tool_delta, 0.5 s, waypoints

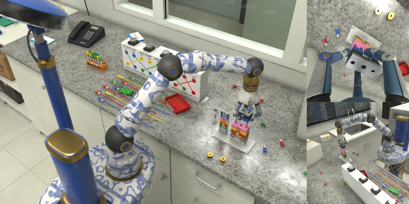R 349 973 1051, 1 100 0, -77 1 64, 38, tips 0 -27 146, 24 13 146, -23 12 146. Base. Camera 2036, -3 64 77, 100 5 0

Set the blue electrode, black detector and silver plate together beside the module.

R512476471500500500485t500515494i480490491m520491490 B500500500
